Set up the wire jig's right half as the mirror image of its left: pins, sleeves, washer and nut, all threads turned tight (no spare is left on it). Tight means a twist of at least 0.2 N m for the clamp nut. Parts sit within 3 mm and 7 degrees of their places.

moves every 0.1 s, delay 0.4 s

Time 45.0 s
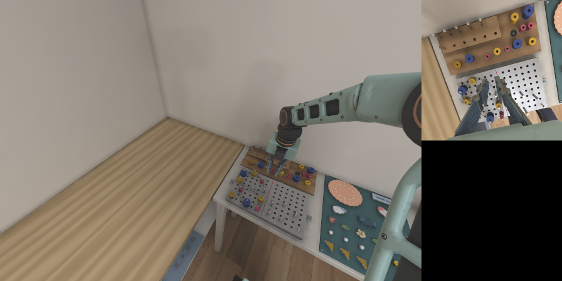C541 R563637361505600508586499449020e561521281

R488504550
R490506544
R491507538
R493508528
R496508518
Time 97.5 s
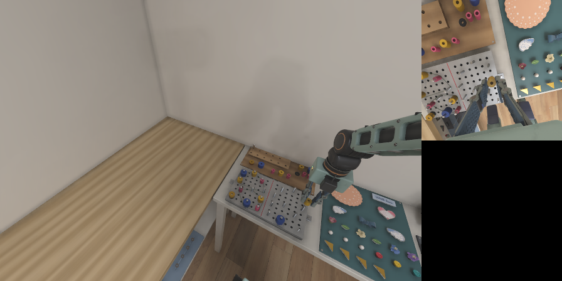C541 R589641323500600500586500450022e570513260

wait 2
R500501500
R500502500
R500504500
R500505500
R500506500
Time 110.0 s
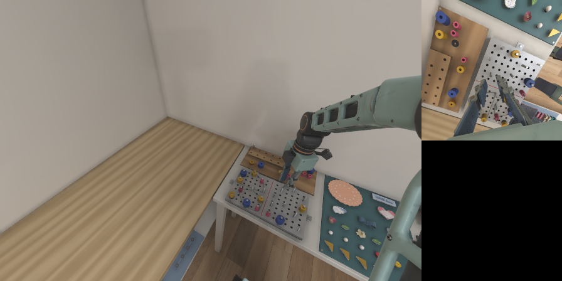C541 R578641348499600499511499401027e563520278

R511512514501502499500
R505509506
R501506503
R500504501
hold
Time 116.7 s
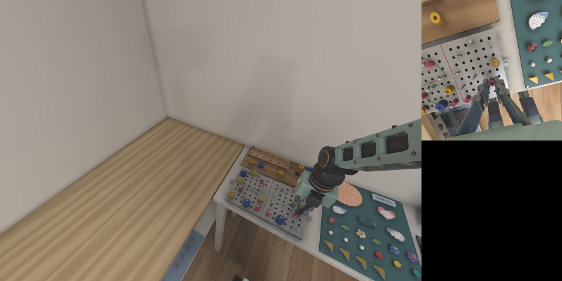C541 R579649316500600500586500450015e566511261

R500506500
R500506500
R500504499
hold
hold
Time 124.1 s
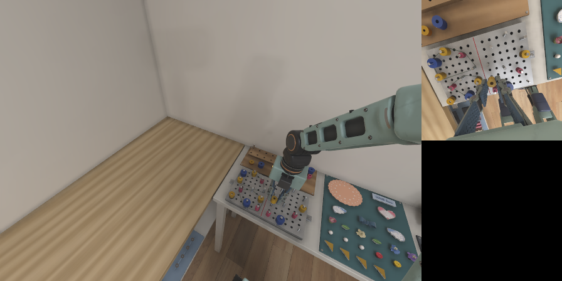C541 R560643327500600500586500450022e559511265

R500506500
R500506500
R500506500
R500506500
R500505500
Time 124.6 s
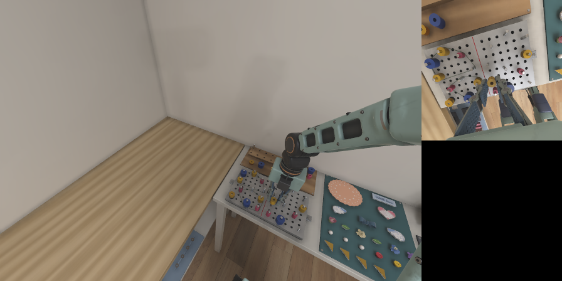C541 R560646327500600500586500450022e560512266

R500505500
R500506500
R500506500
R500505500
R500505500
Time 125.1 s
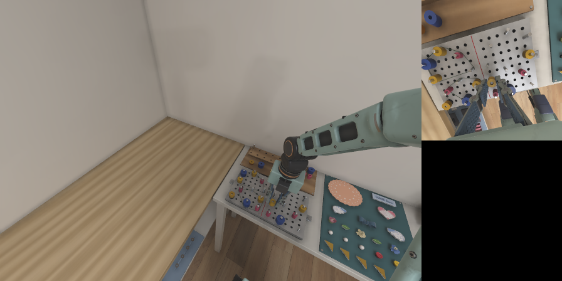C541 R560649327500600500586500450022e561514269

R500505500
R500504500
hold
hold
R500501500500500500510
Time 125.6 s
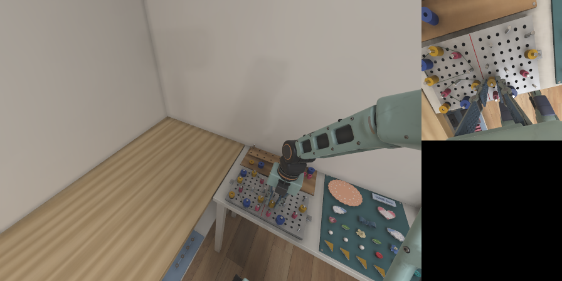C541 R560652327500600500586500450022e561515271

R500501500500500500508
hold
hold
hold
hold
R500486500
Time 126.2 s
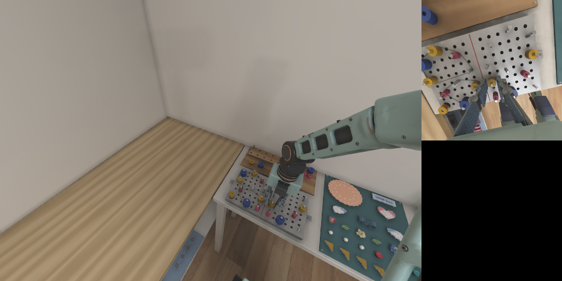C541 R560652327500600500586500450030e561515271

R500474503500501500510
R501472518500505500500
R501480534500510500500
R502489545499512500500
R502496550500513500500
R502502552500513500500
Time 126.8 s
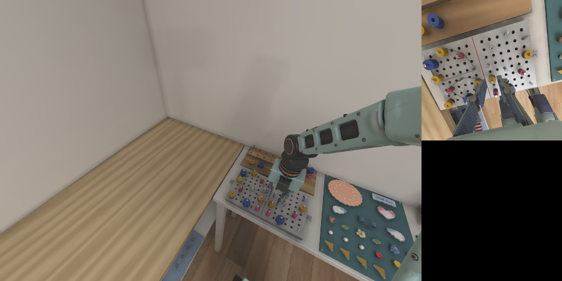C541 R560643333500600500584500445040e560513268

R502504551501513500500
R503506551501513500500
R502508549501513500500
R502510544501512500500
R501511537501510500500
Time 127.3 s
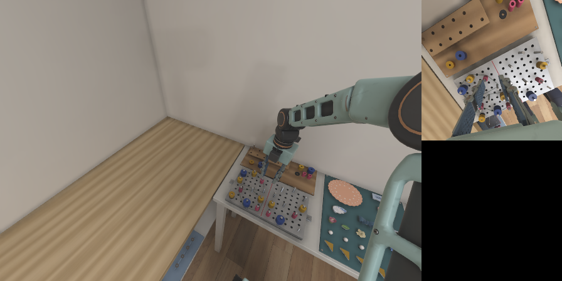C541 R561642357500600499570499428040e561523284

R501511526501507500500
R501511516501505500500
R501508507
R500506503501501499500
R500503501
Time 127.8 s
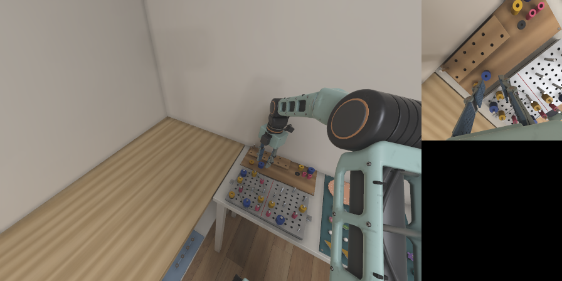C541 R562647378499600499554499416040e560539299

hold
hold
hold
hold
R500507500e505503501
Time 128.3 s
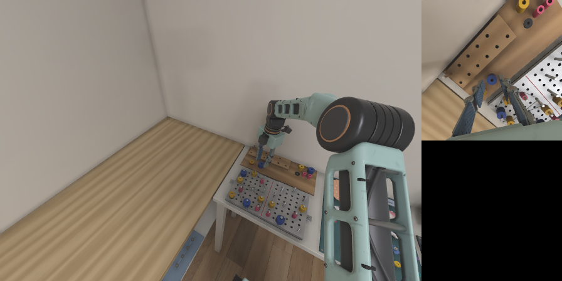C541 R562650380500600500552500414040e559542301

R500513500e505506503
R500513500
R500508500
hold
hold
R500500500500500500482
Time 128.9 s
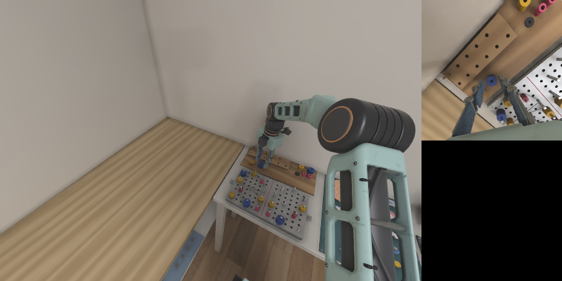C541 R562654380500600500552500414040e561544302

hold
hold
hold
hold
hold
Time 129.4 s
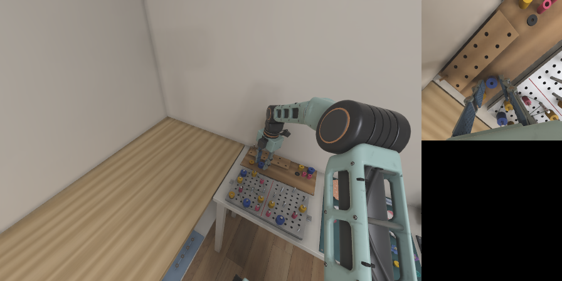C541 R562655380500600500552500414038e561544303

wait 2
R502488497500499500500
R506476491500497500500
R514474478500493501500
R523480466500489501500
R528484460500488500500
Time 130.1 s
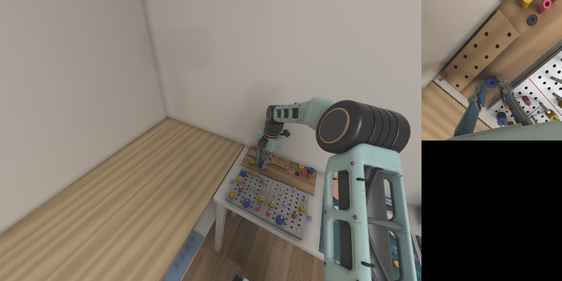C541 R562654380500600500552499415027e561543302

R528487458499488500500
R529490457499488500500
R530492458499488500500
R529494458499488500500
R528497458499488500500
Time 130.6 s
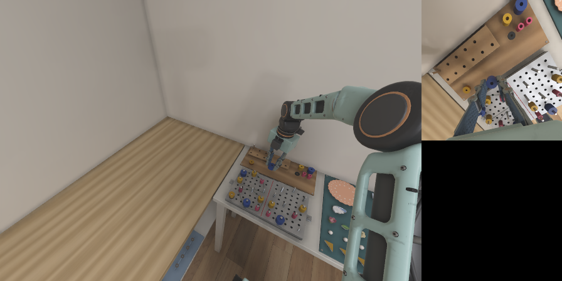C541 R574642362500600501567501426027e567528287

R526499461500489500500
R522502468500491500500
R516505477499493499500
R510507486499495499500
R505507493
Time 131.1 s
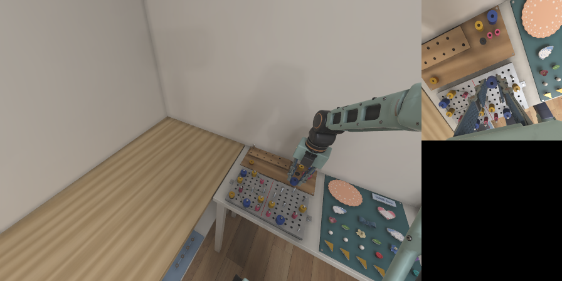C541 R589640340500600501582501443027e572518270

R502506498
hold
R500501500
hold
R500500500
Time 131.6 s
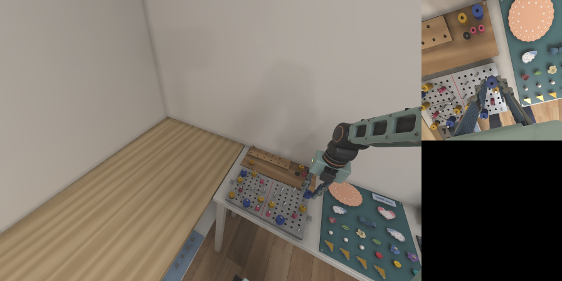C541 R594643332500600500586500449027e574517267

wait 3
R500501500
R500502500
R500504500
R499506500
R499506500
R500506500
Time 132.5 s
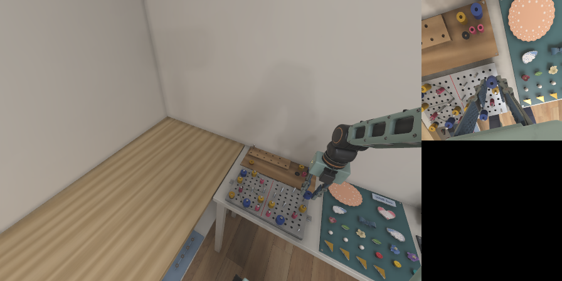C541 R594643332500600500586500449027e574518268

R500506500
R500506500
R500505500
R500505500
R500505500
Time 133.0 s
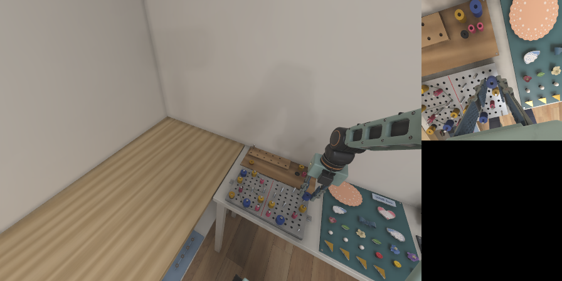C541 R594646332500600500586500449027e575519269

R500506500
R500506500
R500506500
R500505500
R500505500
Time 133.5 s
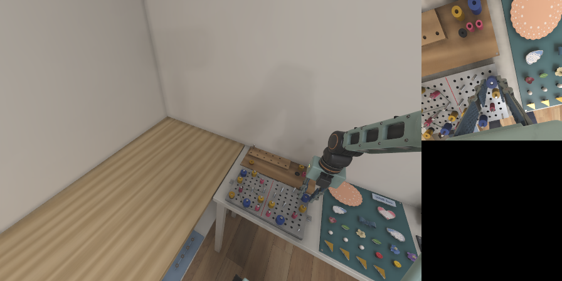C541 R594649332500600500586500449027e576520270

hold
hold
hold
R500501500500500500513
hold
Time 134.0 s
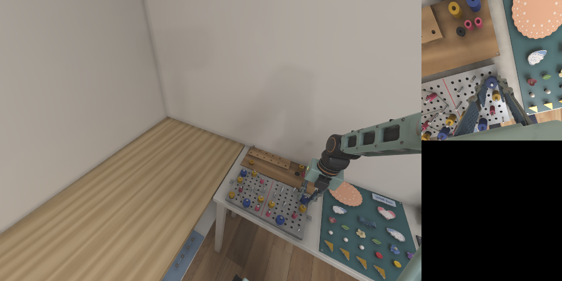C541 R594652332500600500586500449027e577521272

hold
hold
hold
hold
R501489501500498500500
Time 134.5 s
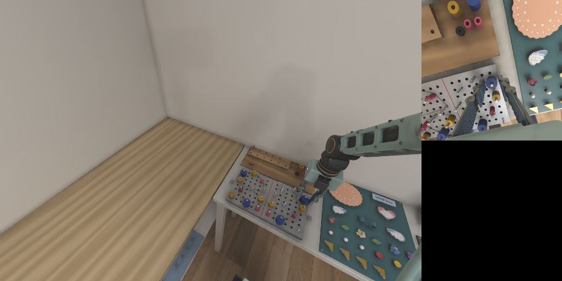C541 R594652332500600500586500449040e577521272

R501479501500495500487
R502477504501490500500
R504482509501485501500e506498491
R507487513501482501500e511503496
R508492516502481500500
R508495518502482500500
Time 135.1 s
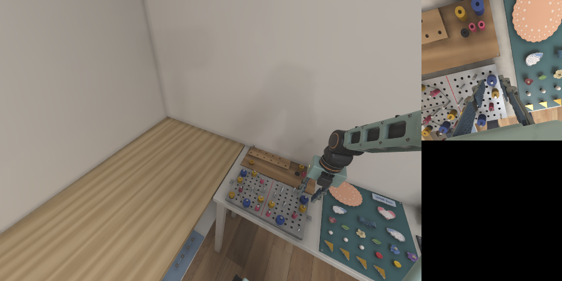C541 R595646333500600501590500457030e576519269

R508497519501482500500
R509498518501482500500
R509500519502482500500
R510501519502482500500
R509502519502482500500
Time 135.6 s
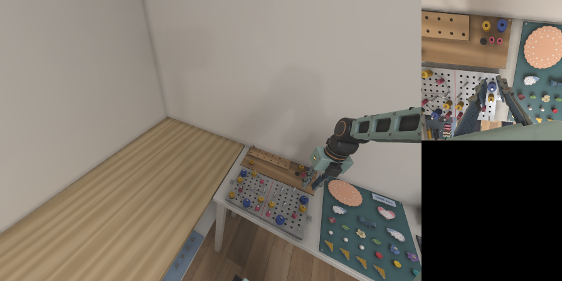C541 R599641342499600503599501490027e582522269

R508503518502482500500
R508504518502482500500
R509505518502482500500
R509506518502482500500
R508507517502482500500
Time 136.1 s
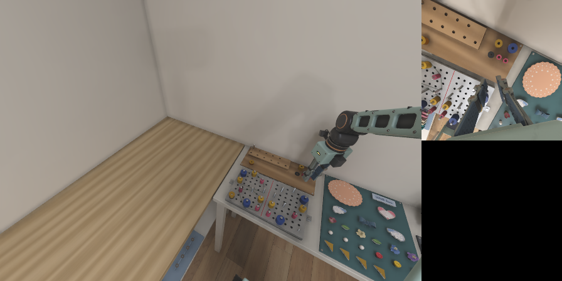C541 R604642353497600505596502528027e588529274

R508508517502482500500
R507509515502484500500
R505510511502487500500
R503508507502490500500
R502507504501493500500
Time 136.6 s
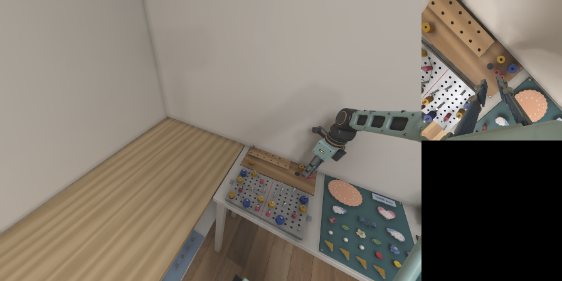C541 R609645363494600506581501558027e595539279

R501505501500496500500
R500504500
R500502500
hold
hold
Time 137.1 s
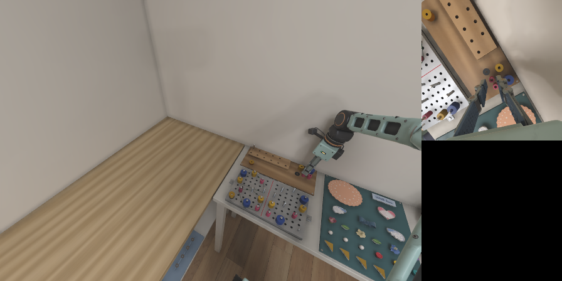C541 R610649365493600507572501570027e598545282

hold
R500507500
R500514500
R500514500
R500508500
hold
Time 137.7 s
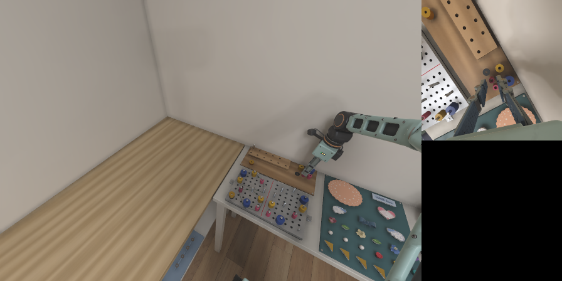C541 R610651365493600507572500569027e598546282

hold
R500500500501500500483
hold
hold
hold
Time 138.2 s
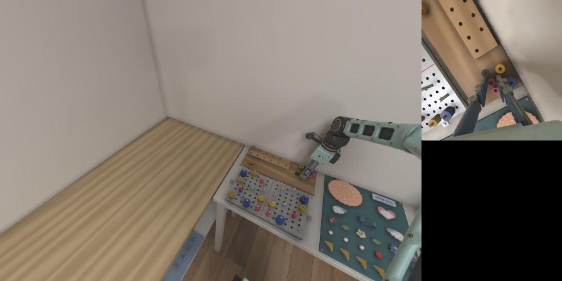C541 R610655365493600507572501569027e599548283

hold
hold
R499500500499500500495
R499500500499500500504
hold
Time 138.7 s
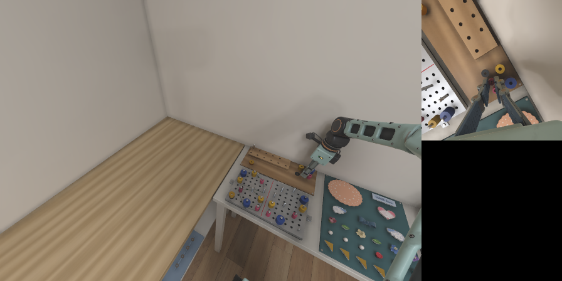C541 R610655365493599508572500569015e599547283

hold
R500490500501502500500
R498481499501505500500
R493480495500510500500
R488485492499515500500
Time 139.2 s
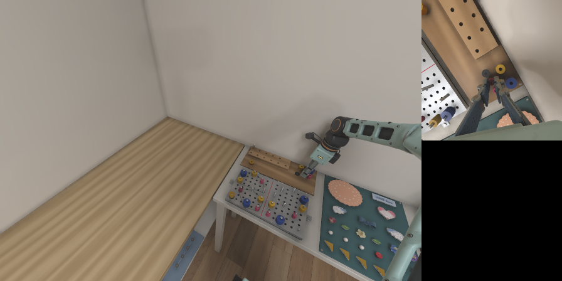C541 R610655365493600507572501569015e598547283

R485488490499518500500e489481491
R484489489499518500500
R483491489500518500500
R482492489500518501500
R482493489499518501500
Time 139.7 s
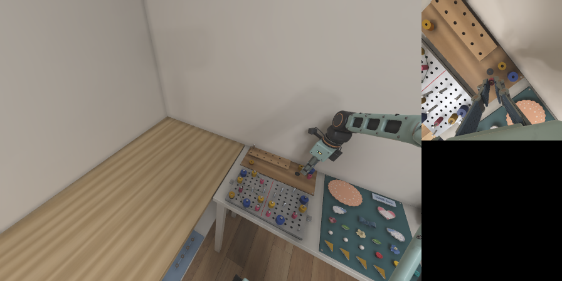C541 R605646362495600509585500552015e594538279

R482494488499518500500
R482495488499518500500
R481495488500518500500
R482496488500518500500
R481496488500518500500
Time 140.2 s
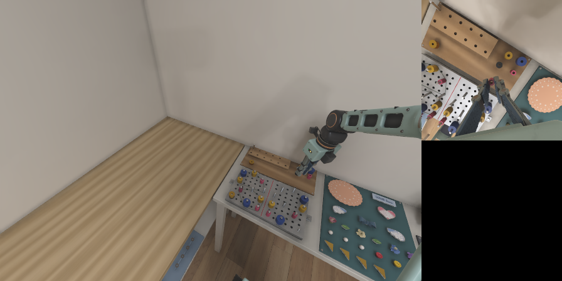C541 R596642356498600510598500521015e585528275

R481497489499518501500
R481498488499518501500
R481499488500518500500
R482500488500518500500
R484503489499516500500
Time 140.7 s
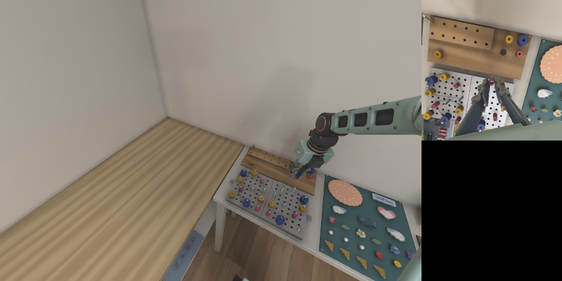C541 R585640349502600510598500483015e575520271

R487505491499514500500
R491505495500511500500
R495505497500507500500
R498505499500504500500
R500505500
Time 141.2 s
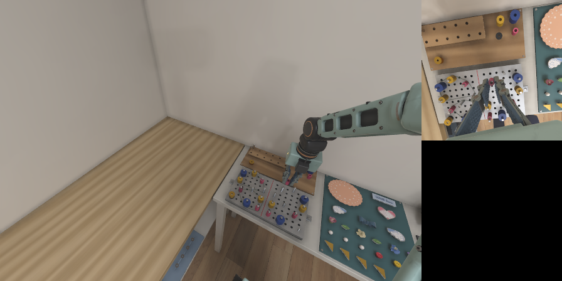C541 R576641343505600509589500454015e566516270

R500503500
hold
R500500500
hold
hold
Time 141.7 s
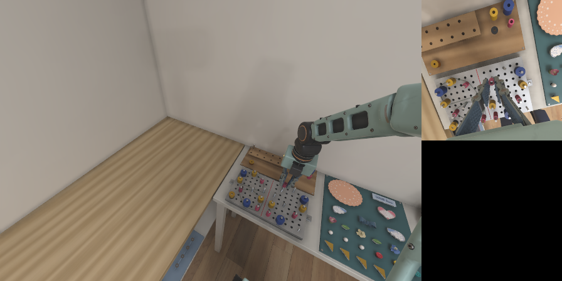C541 R575643343505600508586500449015e565516271

hold
R499501500
R499502500
R500504499
R500506499
R500506500
R500506500
R500506500
R500506500
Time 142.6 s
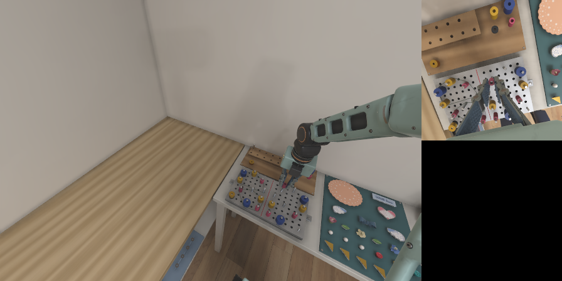C541 R575644343505599509586500450015e565516272

R500505500
R500505500
R500506500
R500506500
R500506500
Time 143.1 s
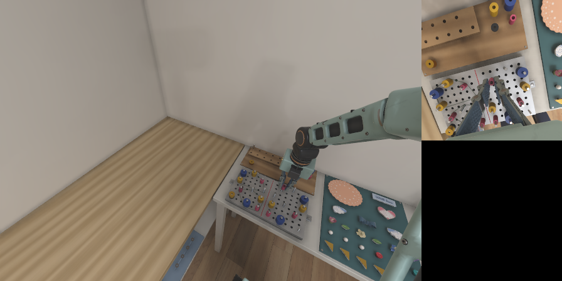C541 R575648343505600508586500450015e566518273

R500506500
R500506500
R500505500
hold
hold
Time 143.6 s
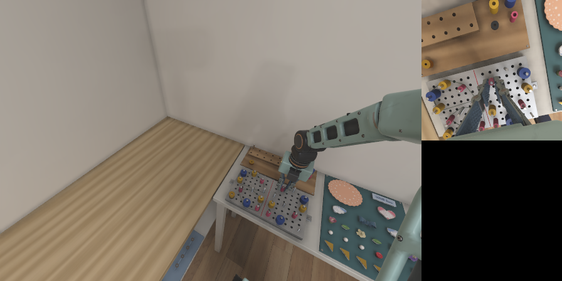C541 R575651343505600508586500450015e566519275

R500500500500500500512
hold
hold
hold
hold
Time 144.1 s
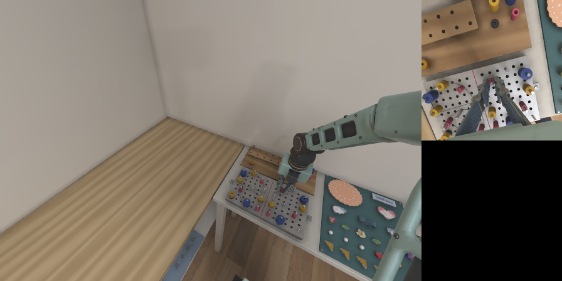C541 R575652343505599509586500450015e566519276

hold
R500488501501501500500
R503476503501503499507
R512473511503508497500
R522479522504513495500
R528487528505515494500
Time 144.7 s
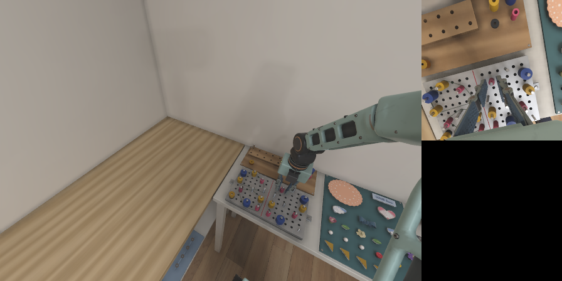C541 R575652343505599509586500450027e566519275

R531494530505515494500
R532499530506514494500
R532502531506514494500e501514520
R531505531506515493500e500517523
R531508530506515493500e497519525
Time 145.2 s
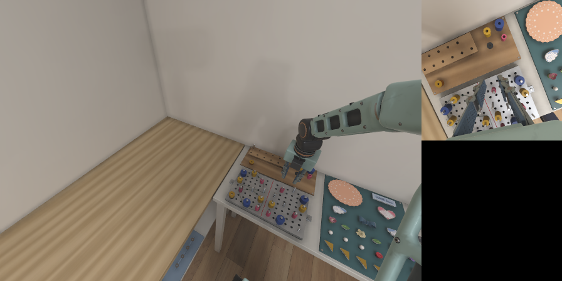C541 R587641354516598514572498431034e563519276

R527510527505513494500
R522511521504511495500
R515512515504508496500
R508511509503505497500
R504508504502503498500
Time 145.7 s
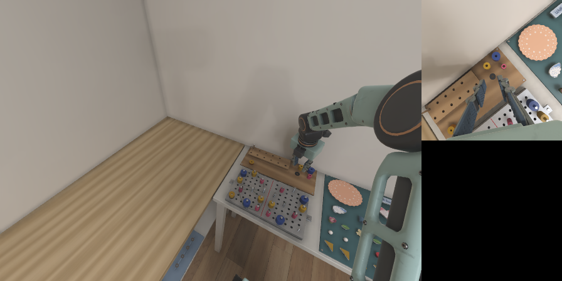C541 R602643369530594517553498415034e562528289

R501506501
hold
hold
R500500500
hold
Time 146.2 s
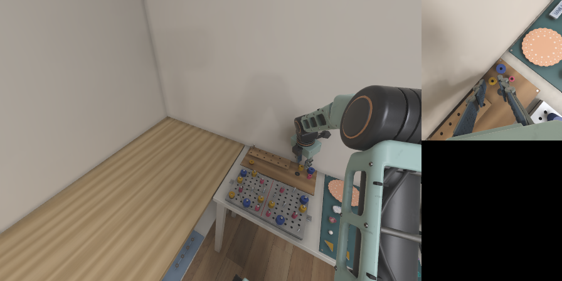C541 R608648375537591517543500410034e561534295

hold
R500509500
R500517500
R500516500
R500508500
R500504500
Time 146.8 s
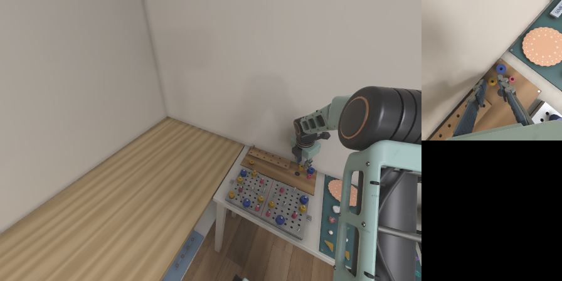C541 R608651375537591517543500410034e561534295

R500502500
hold
R500499500500500500482
hold
hold
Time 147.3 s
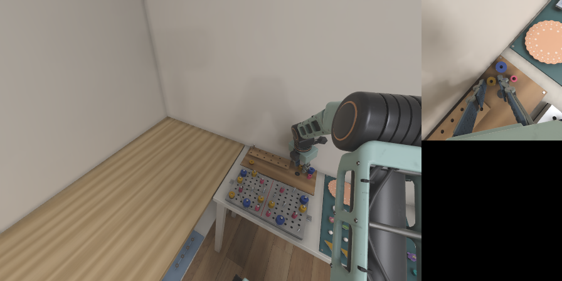C541 R608655375537591517543500410034e560537297

hold
hold
hold
hold
hold
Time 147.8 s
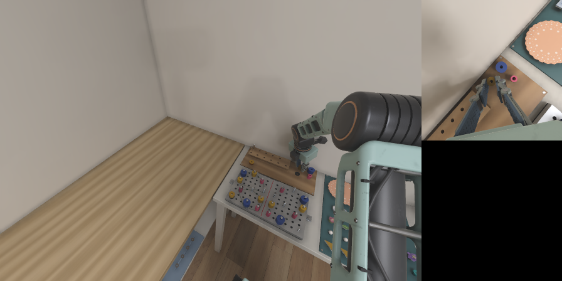C541 R608655375537591517543500410021e561537297

R499488498
R496477494500499500500
R488474483500496500500
R481478471500495500500
R477481465500495500500
R476485462499494500500
R475490462499494500500
R475493462499494500500
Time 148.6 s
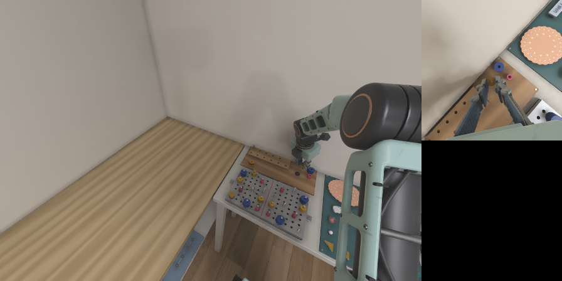C541 R604646370536591519547500412021e557527288

R477497465499495501500
R481501470499496501500
R487506479499497500500
R491508487499498500500
R496508495
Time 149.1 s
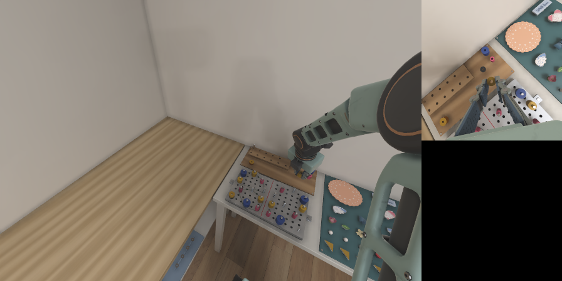C541 R591640349534591524556500417021e550513272

R499506498
R500503500
hold
hold
hold
